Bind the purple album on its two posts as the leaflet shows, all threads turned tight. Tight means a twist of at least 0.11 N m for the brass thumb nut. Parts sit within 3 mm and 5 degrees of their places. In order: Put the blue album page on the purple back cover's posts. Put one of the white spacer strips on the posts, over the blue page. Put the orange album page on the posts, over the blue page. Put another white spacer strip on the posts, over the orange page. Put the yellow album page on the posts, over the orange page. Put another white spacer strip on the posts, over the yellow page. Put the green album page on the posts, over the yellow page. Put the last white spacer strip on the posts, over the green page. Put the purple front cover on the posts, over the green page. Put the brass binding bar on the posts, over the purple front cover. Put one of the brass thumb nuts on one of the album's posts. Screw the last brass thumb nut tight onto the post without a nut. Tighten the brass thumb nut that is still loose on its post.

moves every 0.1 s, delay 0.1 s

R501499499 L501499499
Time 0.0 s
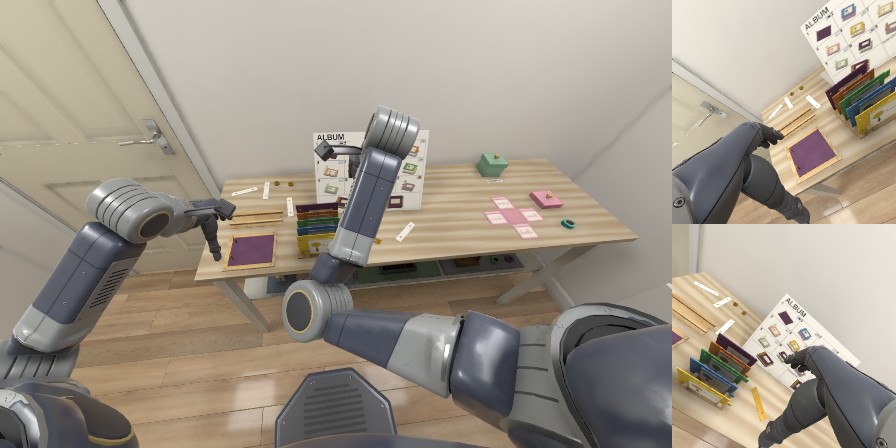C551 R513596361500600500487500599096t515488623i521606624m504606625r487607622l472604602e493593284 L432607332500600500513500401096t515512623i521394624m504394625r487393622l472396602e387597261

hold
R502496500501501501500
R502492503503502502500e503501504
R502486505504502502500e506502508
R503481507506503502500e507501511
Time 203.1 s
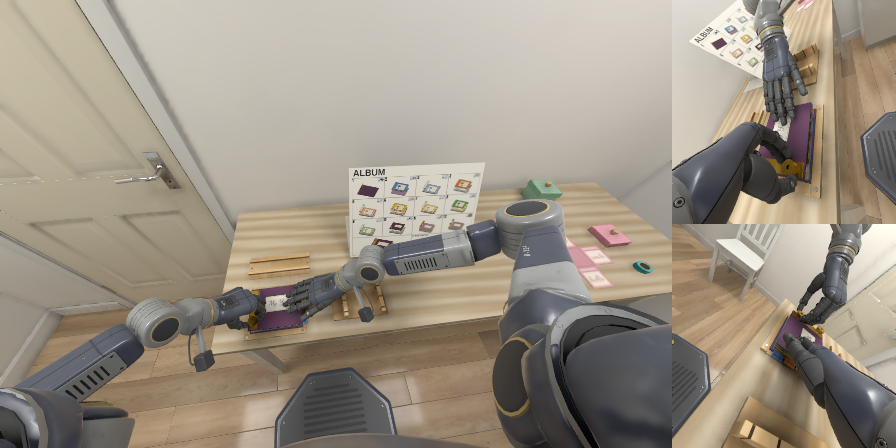C551 R490664310495600500401495487030t556604575i527643597m505653602r482645597l460623585e587579315 L444656298500600500427500432023t515473624i524435625m506435625r490460566l479461560e378585223

Lt500499500i500504500m500505500
R504507500 Lt500499500
Lt500499500i500504500m500505500
Li500504500m500505500
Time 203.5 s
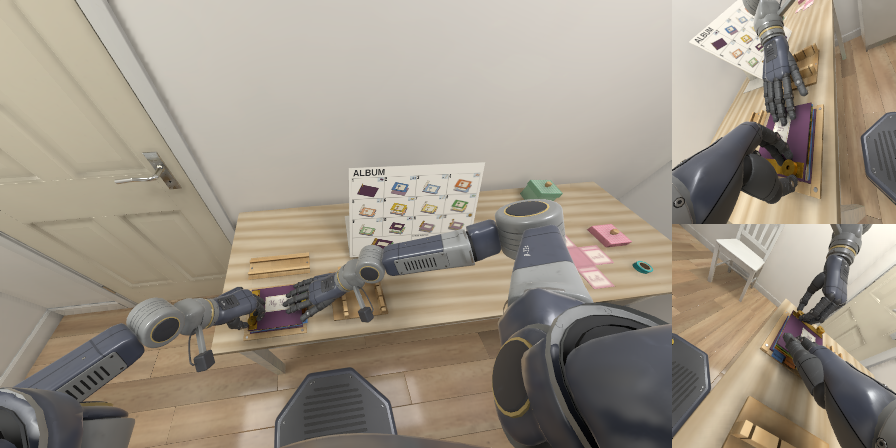C551 R490664310495600500401495487030t556604575i527643597m505653602r482645597l460623585e587579315 L444656298500600500427500432019t515473625i524438625m506439625r490460566l479461560e378585223

Li500504500m500503500
Rm500484514 Lt500498499i500501500m500501499
Lt501489498i499503499m499504498r500500499l500500499
Lt502480494i498507497m499508496r500500497l500500497
R505507500m499484515 Lt503475492i498510496m499511495
Lt503477492r500500497l500500497
L501499499500505500500i498511496m500512495r500500497
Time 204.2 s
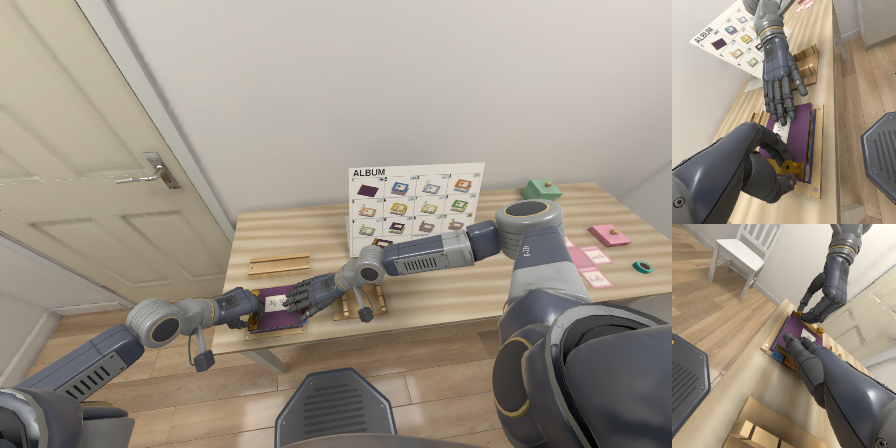C551 R490664310495600500401495487030t556604575i527643597m504653602r482645597l460623585e587579315 L444656298500600500426500432015t514471624i524440625m506441625r490460563l479460557e378585223

L501499499500514500500l501499498
L500500499500519500500r500500497l501499498
L501499499500521500500
L501499498500522500500i498512496m499510495r500500497l500500498
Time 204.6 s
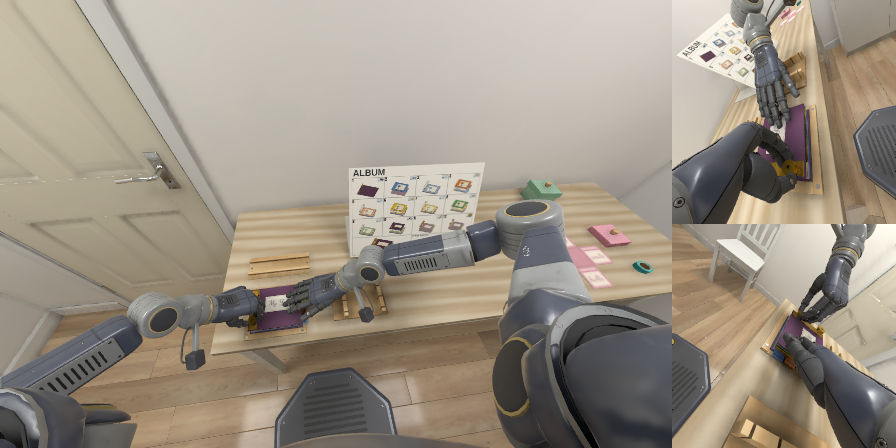C551 R490665310495600500401495487030t556604575i527643597m504654601r482645597l460623585e587579315 L444656298500600500416500446014t516470624i524440625m507443625r491460560l479460555e375580228

Rm500483516 L501499498500523500500
L501499498499523500500t499478493m499508496r499499498l500500498
L501499498499522500500
L501499498500522500500
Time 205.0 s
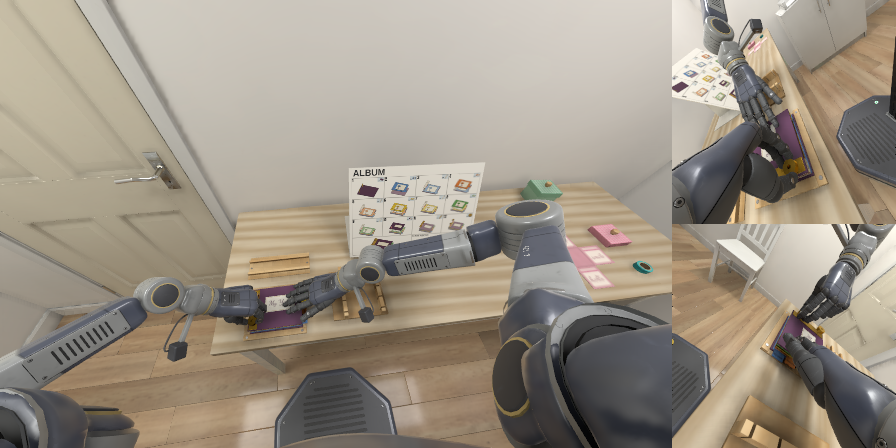C551 R490664310495600500401495487030t556604575i527643597m504654601r482645597l460623585e587579315 L444655298500600500403500477014t517470624i524439625m506443625r490460558l479460552e375579237

L501500498500522500500t498478493r500499499l500499499
L500500498500522500500
Rm499483516 L500499498500522500500e502497524
L500499498500522500500t498479492r500498499
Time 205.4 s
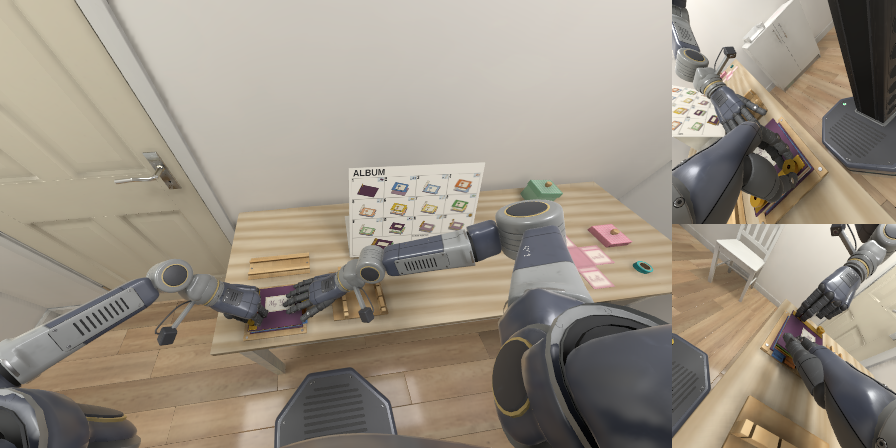C551 R490664310495600500401495487030t556604575i527643597m505654602r482645597l460623585e587579315 L444656298500600500401500510014t517470624i524439626m506443625r490459556l478459551e375581245

L500500498500522501500
L500500498500522501500
L500499498499522500500t497479492i498514495
L500499498499517500500e505497520
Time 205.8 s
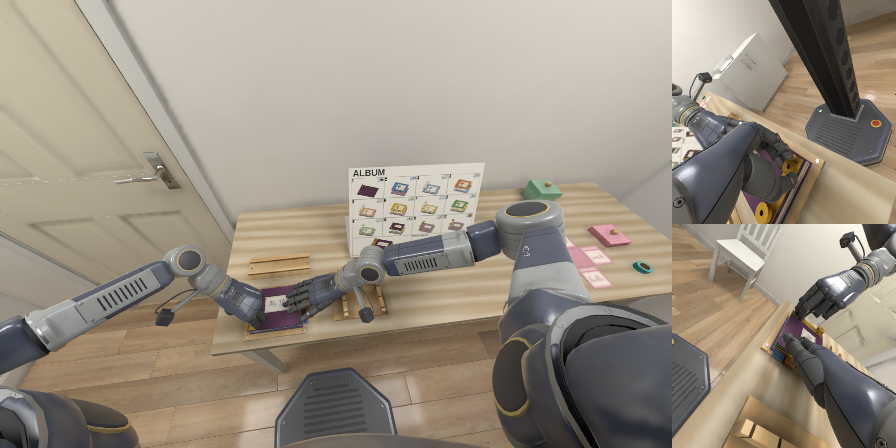C551 R490665310495600500401495487030t556604575i527643597m505654602r482645597l460623585e587579314 L444656298500600500410500543014t517470624i524439626m506444625r490457556l478458551e377580256

hold
L500499499500502501500
hold
hold
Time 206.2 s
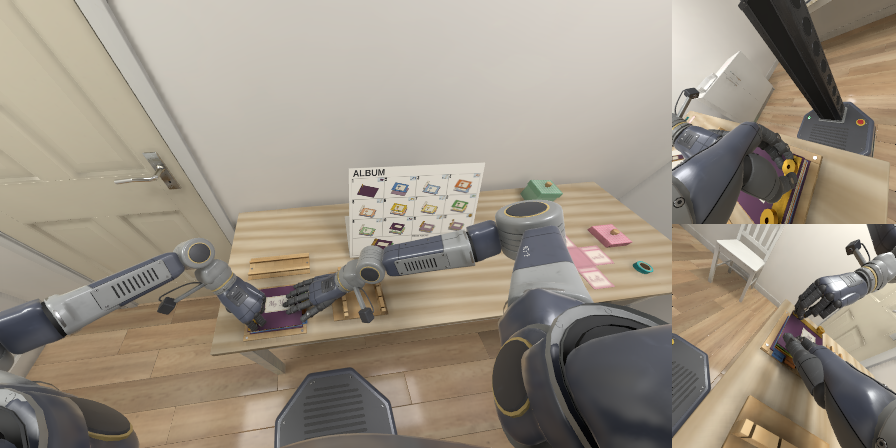C551 R490665310495600500401495487030t556604575i527643597m504654602r482645597l460623585e587579314 L444656298500600500417500556014t516470624i524439626m506444625r490457556l478458551e378580261

L500499498500499500500t498489497i499507498m500504498
L500499498500498500500t500501500i499500500m500501500
L500499498500496500500t500501500i500498500m500498500
L500499499500491500500t500502500i500497500m500497500
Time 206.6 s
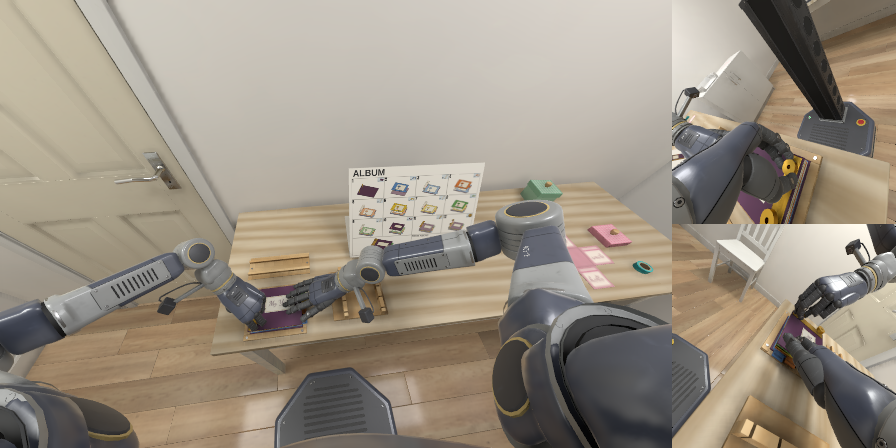C551 R490665310495600500401495487030t556604575i527643597m504654602r482645597l460623585e587579314 L444656298500600500416500555015t516471624i524439626m505443625r490457556l478458551e378580260

L499500499500478500500t500502500i500496500m500496500
Rm499482515 L499500499501465501500t500504500i500495500m500491500r500501502l500501501e492500464
L500500500501460501500t499504500r500504503l501503503
L500500500500459500500t499501500m501494500r500501505l500502505e495499458
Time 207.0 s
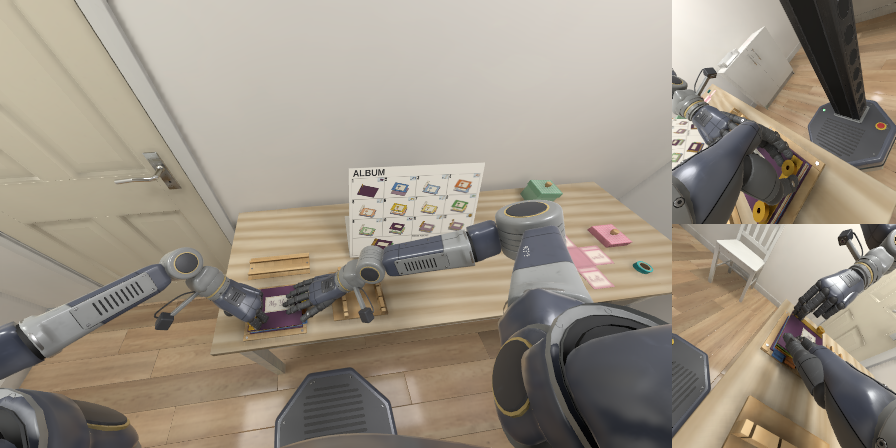C551 R490665310495600500401495487030t556604575i527643597m504654602r482645597l460623585e587579314 L444656298500600500403500525024t516474624i524434626m505438625r490457556l478459551e376580250

Rm500482516 L500499500500459499500t499498500m501498500r500501504
Rm500483515 L500499500500459500500r500499505l500500502
Rm500483516 L500500500500461501500l501500502
Rm500481516 L501500500500463500500r500500503
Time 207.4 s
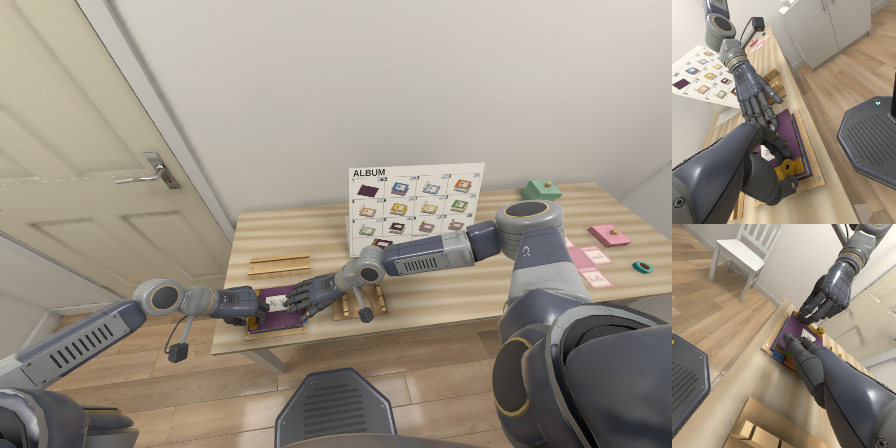C551 R490665310495600500401495487029t556604575i527643597m504653602r482645597l460623585e587579315 L444656298500600499407499463028t515475624i524432626m506432625r490459562l478461556e375579233

Rm500481516 L502499500501475499500l500500502
Rm500482516 Lr500500502l500500502
R505506501 Lr500501501
R505507501 Lr500501501
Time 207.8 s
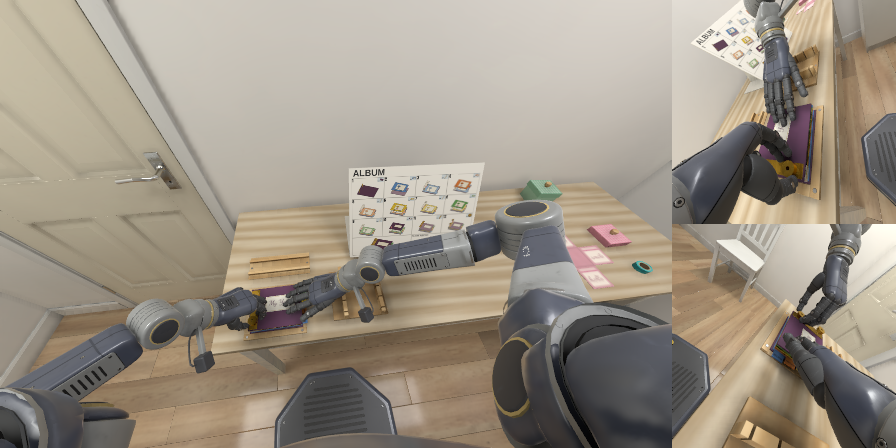C551 R490665310495600500401495487029t556604575i527643597m504653602r482645597l460623585e587579315 L444655298500600500427501432027t515474624i524432626m506432625r490459565l478461558e377582224

Rm500482517 L500500500t500498500i500504500m500502500l500500501
Lt500495500i500506500m500505500
Rm500482516 L500500499i500506500
L500501499500507500500t500501500i500506500m500505500
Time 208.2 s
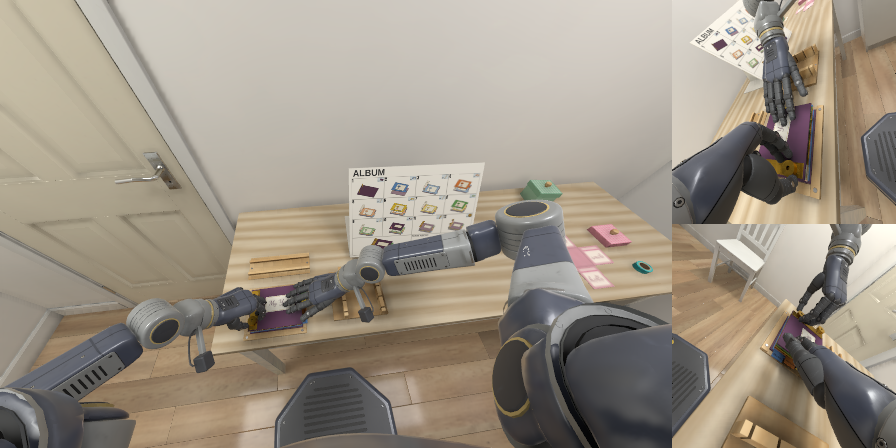C551 R490664310495600500401495487030t556604575i527643597m505653602r482645597l460623585e587579315 L444656298500600500426500432023t515473624i524435626m506434625r490460566l478461560e377582224

Rm500483515 L500501500500516500500i500506500m500505500
Rm500483515 L500500501500521501500t500499500i499503500m499500500
L500500500500522501500t500490498i499505498m500502498r500500499l501500499
L500500499500522500500t501482495i498509496m500506497r500500497l501500497
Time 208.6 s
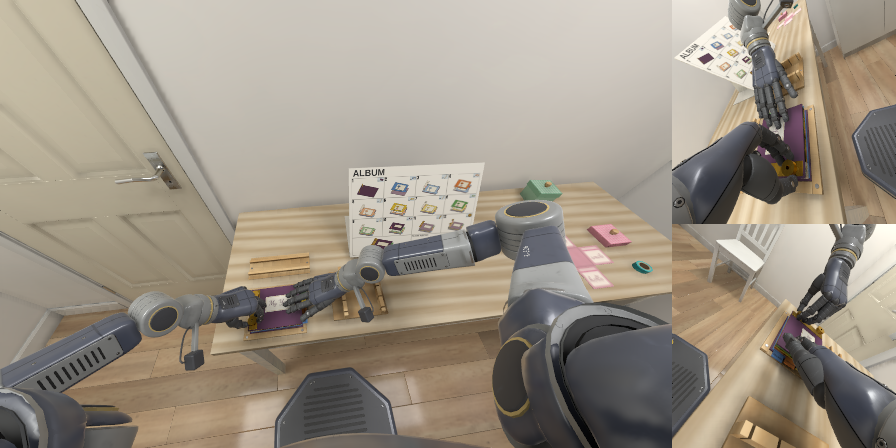C551 R490664310495600500401495487029t556604575i527643597m505653602r482645597l460623585e587579315 L444656298500600500414500449019t515473625i524440627m506439625r490460566l478461560e374576232

L501500499500522499500t502477492i498513495m500509496
L501499499500522500500i497514495r500500497l501500497
Rm500483515 L501499499500522500500t500480493r500500497l501500497
L502499499500522500500
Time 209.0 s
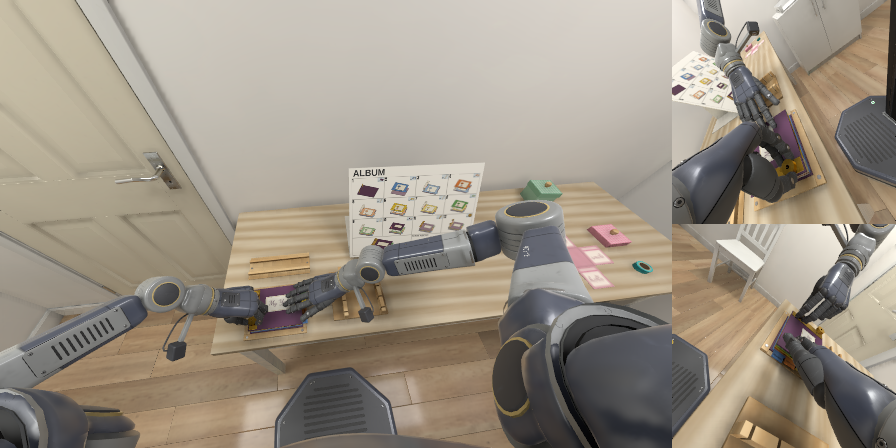C551 R490664310495600500401495487029t556604575i527643597m504653603r482645597l460623585e587579315 L444656298500600500402500480014t517469624i525440626m506441624r491460563l479461557e374577239

Rm499484515 L501499498500521500500t498479493i497514495m500507497r500500497l500500498
R505506500 L501499498500522500500t497479493r500500497l500500498e503499525
L501499498500522500500t496479493i498514495
Rm499484514 L501499498500522500500
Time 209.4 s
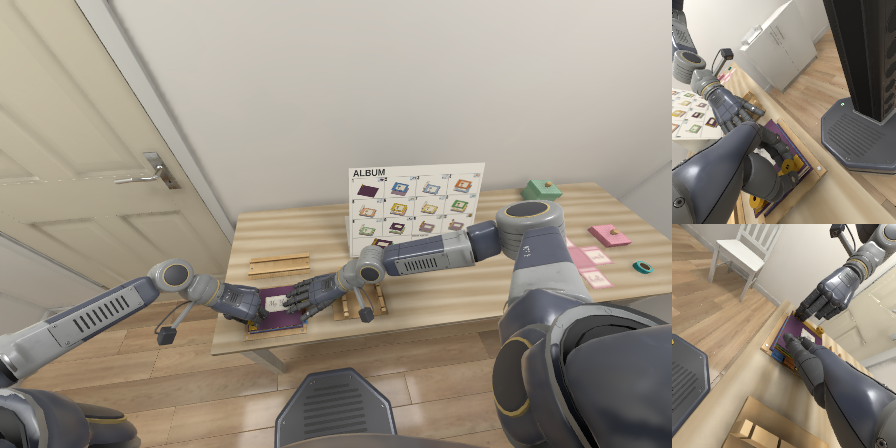C551 R490664310495600500401495487030t556604575i527643597m505653602r482645597l460623585e587579314 L444656298500600500401500513014t519469624i524439626m506442624r491460559l479461554e375578248

L501499498499522500500t495479493r499499499l500499499
L501499498499522501500
L501499498500521501500e506496525
L500499497500515500500t493479492r500499499l500499499
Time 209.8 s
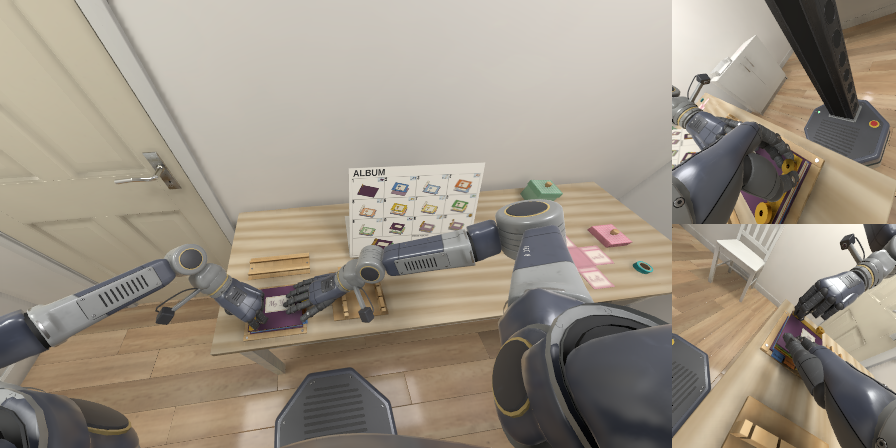C551 R490664310495600500401495487029t556604575i527643597m505653602r482645597l460623585e587579314 L444656298500600500410500545013t520469624i525440626m505443624r490460558l479460552e377579258

L500499498
hold
Lt493479492i497513495r500499499l500499499
Rm498484514
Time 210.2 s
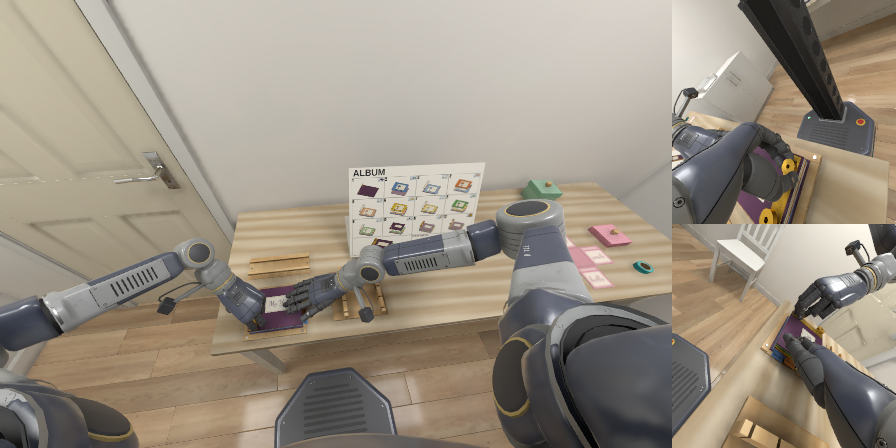C551 R490664310495600500401495487029t556604575i527643597m505653602r482645597l460623585e587579314 L444656298500600500417500556013t518469624i525440626m506442624r490459557l479459551e378578262

hold
Rm498485514 Lt496482494i498511496m500506497r500499500
L501499498t497492498i499505499m500502499
L501499498500498501500t500501500i500499500m500499500r500501500
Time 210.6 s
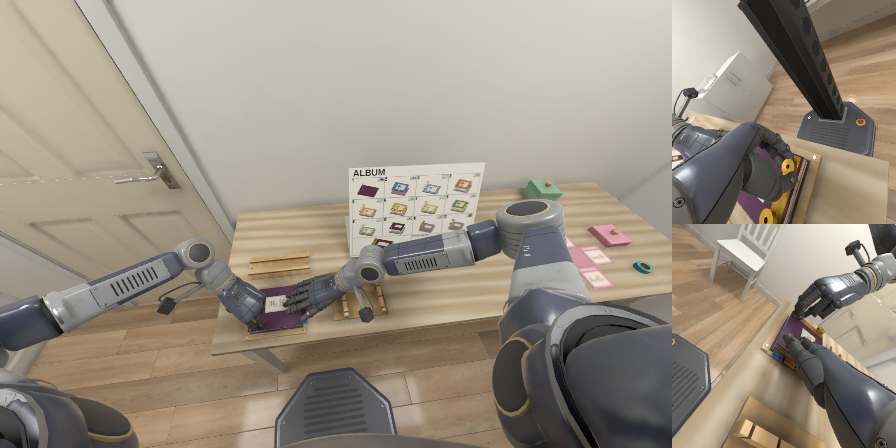C551 R490664310495600500401495487029t556604575i527643597m504653602r482645597l460623585e587579315 L444656298500600500417500556014t518469624i525440626m506442624r490458556l478458551e378578262

L501499498500496501500t500502500i500498500m500498500r500501500
R504506500 L501499498500493500500t500502500i500497500m500496500
L500500499500481500500t500502500i500495500m500496500
L500500500500467500500t499503500i500494500m500494501r500501502l501502502e492500467
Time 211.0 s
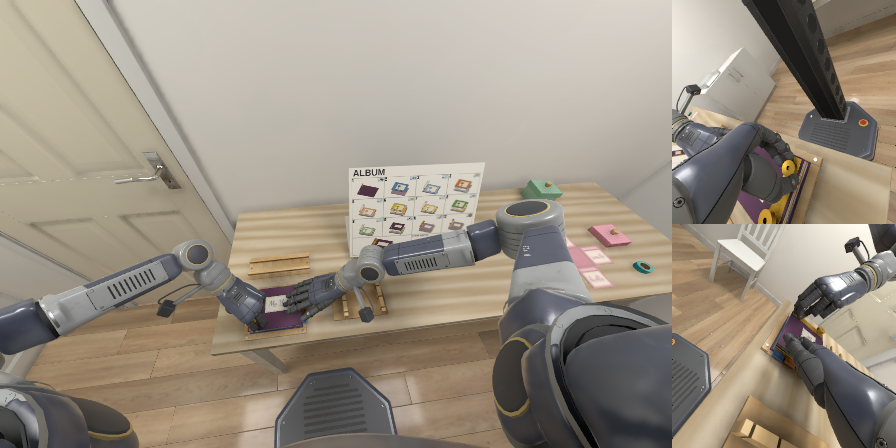C551 R490664310496600500401496487030t556604575i527643597m504654602r482645597l460623585e587579315 L444655297500600500412500547021t518474625i525437626m505439624r490459556l478458551e377578257

L500500500501461500500t498503500i499495500m501495501r500501506l501502505
R504507500 L499500500501459501500t498501500i499498500m501496501r500500505l500501504
Rm499484515 L500500500500459500500t498499500r500500503l500501502e495494463
L500500500500459500500t499498500r500500502l500501504
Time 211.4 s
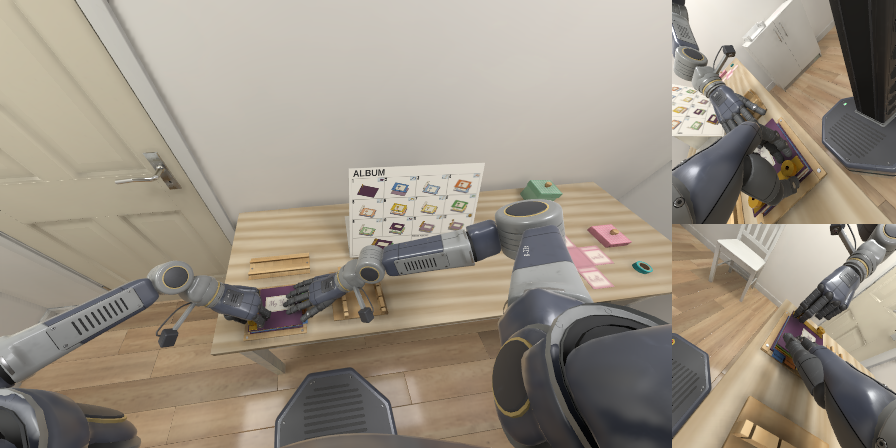C551 R490665310495600500401496487030t556604575i527643597m504653602r482645597l460623585e587579315 L444656298499600500400499497029t516476625i524432626m506433625r491460561l479460555e374578243

Rm500484515 L499500500500461500500e500497470
L500499499500463500500r500500502l500500503e506512466
Rm500484515 L501499500500472500500r500500502
L501499501501487500500l500500501
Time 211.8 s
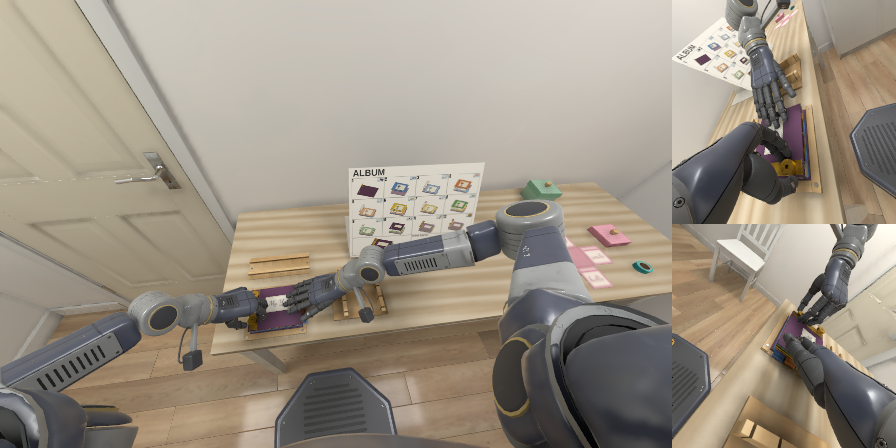C551 R490665310495600500401495487030t556604575i527643597m504654602r482645597l460623585e587579315 L444656298500600499419499441027t515474625i524432626m506432626r491460563l478461558e375578229

L500500500r499500502
hold
Lr500500501
Rm500484515
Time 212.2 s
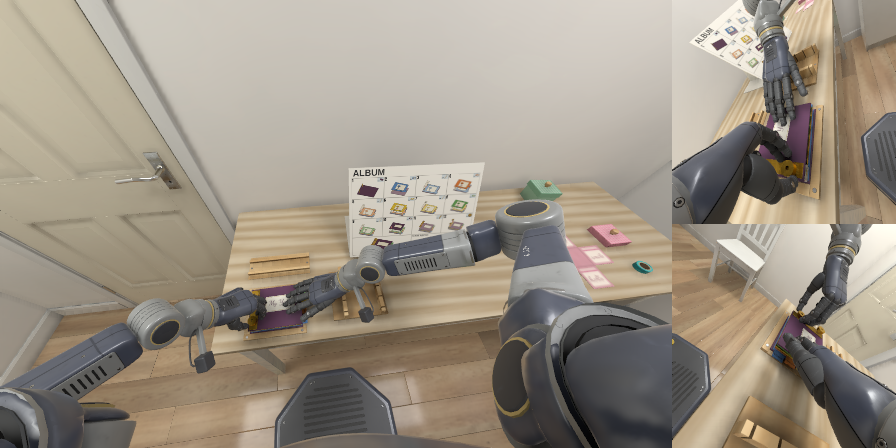C551 R490664310495600500401495487030t556604575i527643597m504654602r482645597l460623585e587579315 L444656298500600500427500432027t515474625i524432626m506432626r490460566l478461559e376581225

Lt500495500i500506500m500505500
Lt500494500
Li500507500m500506500
Lt500500499i500507500m500506500
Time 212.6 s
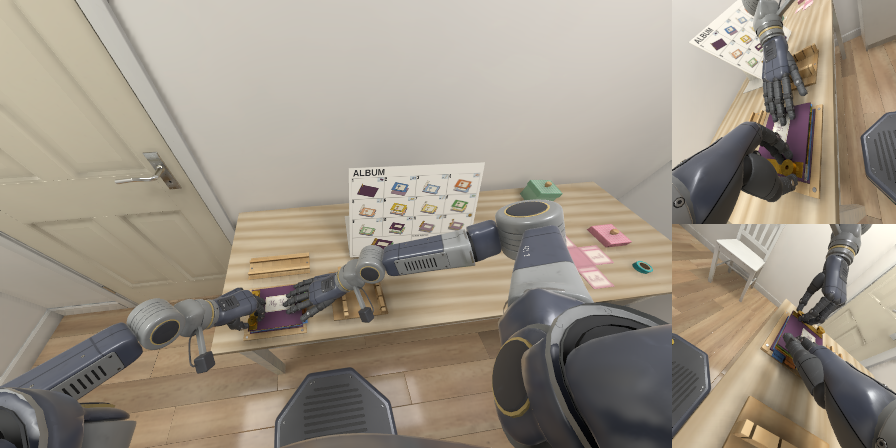C551 R490664310495600500401495487030t556604575i527643597m504654602r482645597l460623585e587579315 L444656298500600500427500432020t515472625i524437626m506436626r490460566l478461559e376581225

Li500503499m500506499
L501500500t500493498i499504498m500502498
Rm500483515 Lt501482496i499506497m500504497r500500498l501499498
Lt502474492i498510496m499507496r500500497
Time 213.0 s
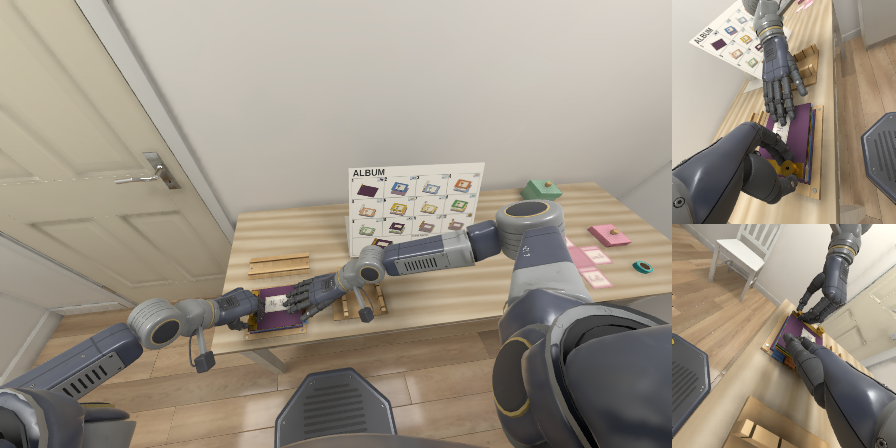C551 R490664310495600500401495487030t556604575i527643597m504654602r482645597l460623585e587579315 L444656298500600500426500432018t515472624i524440625m506440625r490460566l478461559e376581225

L500499499500501500500t502474491i498511496m499509496l501499497
Rm501484515 L501500500500509500500i498512496m499510496r500500497
L501500500500518500500t502476492r500500497l500500498
L501499500500521500500r500500497l500500498
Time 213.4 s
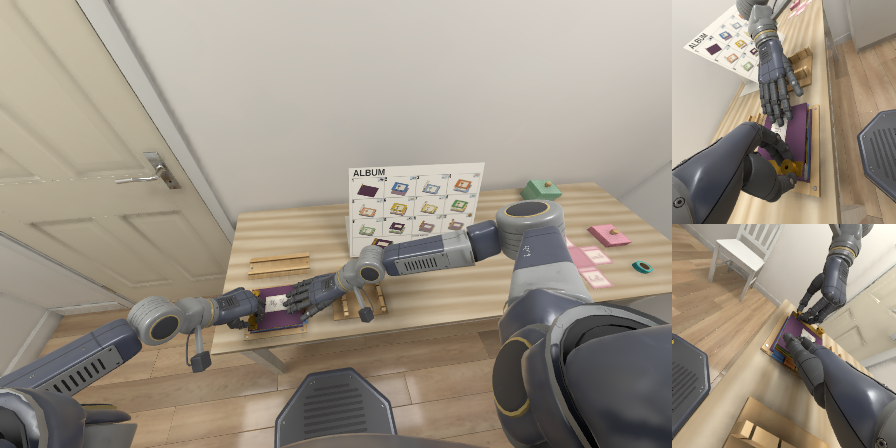C551 R490664310495600500401495487029t556604575i527643597m504653602r482645597l460623585e587579315 L444656298500600500420500440015t515470624i524440625m506440625r490460562l479460556e375579228

L501499500500521500500r500500497l500500498
L501499500500522500500
L502499499500522500500i497513496r500499497l500499498
L502499499500522499500
